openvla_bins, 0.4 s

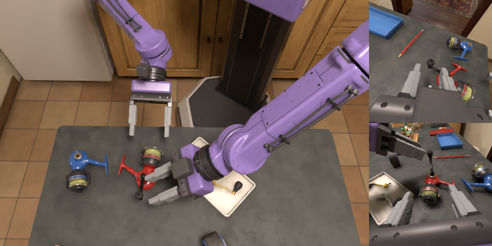R -85 22 719, -4 100 -8, -100 -5 -7, 72. L -62 139 624, -80 44 40, -23 -85 48, 40. Camera 713, 0 -49 -87

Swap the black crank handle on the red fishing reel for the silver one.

131 136 136 123 148 138 195 128 128 128 128 128 128 108
